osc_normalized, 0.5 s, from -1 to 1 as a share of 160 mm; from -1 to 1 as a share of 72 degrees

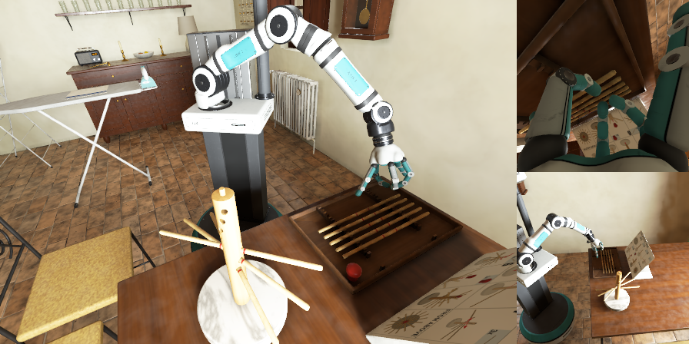R 263 689 60, 35 29 -89, 68 57 46, 20, tips 0 -18 133, 113 -36 129, 11 14 133, -11 15 133, -112 -36 130. Base. Camera 1008 452 589, -80 -24 -55, -24 97 -7

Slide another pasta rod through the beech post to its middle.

[0.043, 0.049, -0.178, -0.002, 0.007, -0.001, 0.75, 0.000, 0.000, 0.000, 0.000, 0.000, 0.000, 0.000, 0.000, 0.000, 0.000, 0.000, 0.000, 0.000, 0.000, 0.000, 0.000, 0.000, 0.000]
